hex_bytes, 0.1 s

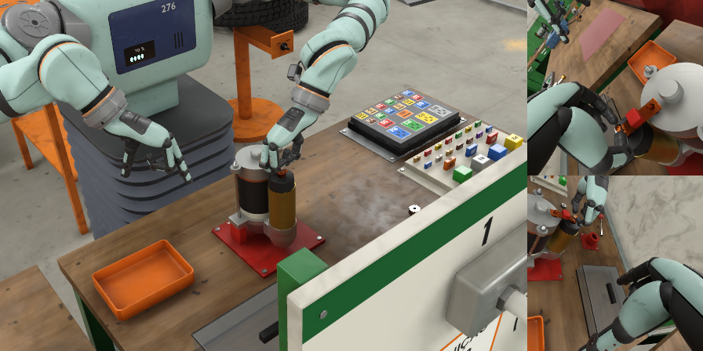R -177 535 724, 0 100 0, 98 0 -20, 60, tips 13 -11 103, 13 88 104, 5 37 63. L 12 608 827, 1 100 1, 72 -1 69, 5, tips 15 -26 90, 15 -53 92, 5 -36 62. Base. Camera 795, -2 60 80, 100 3 0

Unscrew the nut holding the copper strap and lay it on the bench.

8008008008008008004198008008008008008008008008007F67FE7FF7F17F4A45EED800800800800800800800800800800800800
